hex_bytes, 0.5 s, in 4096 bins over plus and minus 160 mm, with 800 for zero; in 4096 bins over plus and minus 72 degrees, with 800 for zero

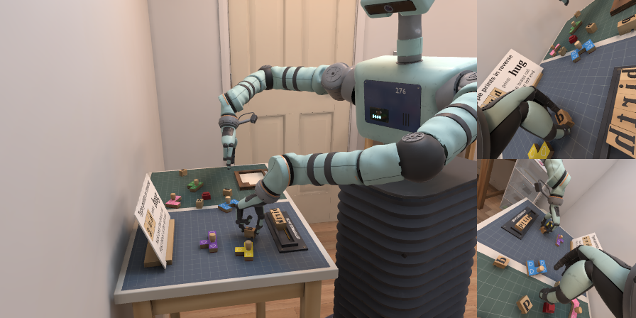R -38 374 1107, 0 100 -1, -18 -1 -98, 26, tips 13 13 105, 13 66 106, 5 36 62. L 13 474 861, 0 100 -1, 94 0 -35, 14, tips 12 -21 105, 13 -57 106, 5 -37 62. Base. Camera 497, -1 31 95, 100 4 0

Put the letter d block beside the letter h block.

800800800800800800AB780080080080080080080080080082D87C6577FD7FF78AFFF80D7767D981A8947D18017FB7D5800800800
